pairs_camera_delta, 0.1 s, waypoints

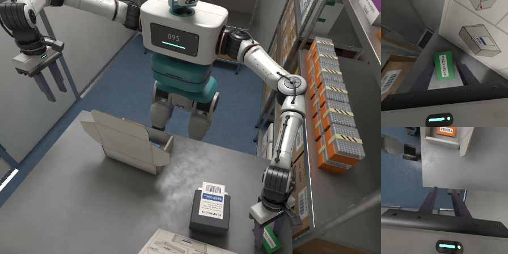R -459 -116 769, -7 64 77, -34 71 -62, 43. L 250 355 724, 9 84 53, -89 31 -33, 68. Base. Camera 786, 7 -64 -77

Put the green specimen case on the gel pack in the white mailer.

R: position x=+0 y=+0 z=+0 rotation rx=+0.0 ry=-0.5 rz=-0.3 | L: position x=+0 y=+3 z=+3 rotation rx=-0.1 ry=+0.0 rz=+0.1 | base forward=+0 left=+0 turn_left=+0.0
